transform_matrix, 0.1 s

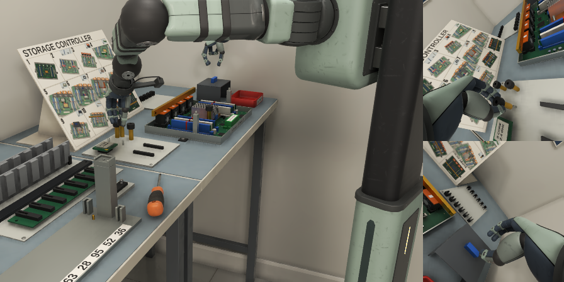R 674 -247 137, 1 -1 -100, 94 35 1, 28, tips 13 19 104, 20 60 106, 5 59 105, -8 34 55. L 540 289 72, 2 -1 -100, -94 34 -2, 14, tips 12 -25 105, 18 -52 106, 3 -51 105, -11 -46 102. Base. Camera -434 1052 481, 61 -71 -36, -75 -66 2
right matrix: -0.348 0.937 0.009 0.674 0.937 0.348 -0.010 -0.247 -0.012 0.005 -1.000 0.137; gripper: 0.028; thumb: 0.013 0.019 0.104; index: 0.020 0.060 0.106; middle: 0.005 0.059 0.105; ring: -0.008 0.034 0.055
left matrix: -0.343 -0.939 0.021 0.540 -0.939 0.343 -0.011 0.289 0.003 -0.023 -1.000 0.072; gripper: 0.014; thumb: 0.012 -0.025 0.105; index: 0.018 -0.052 0.106; middle: 0.003 -0.051 0.105; ring: -0.011 -0.046 0.102
base: 0.000 0.000 0.000

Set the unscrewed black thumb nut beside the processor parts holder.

right matrix: -0.348 0.937 0.010 0.673 0.937 0.348 -0.009 -0.247 -0.012 0.006 -1.000 0.137; gripper: 0.029; middle: 0.005 0.060 0.105; ring: -0.008 0.034 0.056
left matrix: -0.342 -0.939 0.023 0.539 -0.940 0.342 -0.010 0.288 0.002 -0.025 -1.000 0.066; gripper: 0.000; thumb: 0.014 -0.041 0.100; index: 0.017 -0.042 0.102; middle: 0.004 -0.046 0.103
